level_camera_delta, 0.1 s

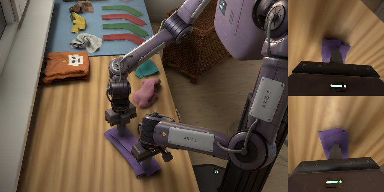R -63 927 863, 2 100 -9, 85 3 53, 0. L 31 927 714, -8 100 5, -84 -4 -54, 0. Base. Camera 1717, 2 65 76, 100 -3 0

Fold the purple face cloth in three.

R500502501 L500502500500500500501 B500500500
